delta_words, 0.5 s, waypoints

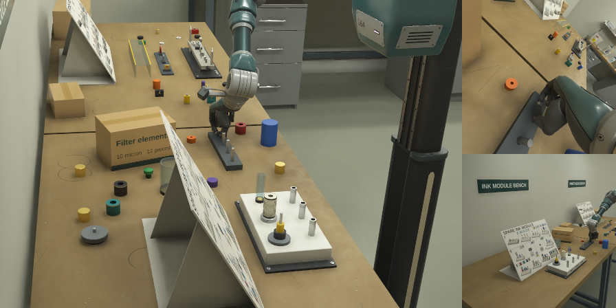R -1 792 1784, -1 100 0, -39 0 92, 1, tips 17 34 106, 19 57 107, 6 44 67, -10 40 60, -21 39 54. Base. Camera 803, 2 43 90, 100 -5 0

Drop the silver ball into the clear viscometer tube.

R right 6 up 39 near 22 cw 2 close 1t500503499i501496499m500501497r499502497l500501498 B500500500
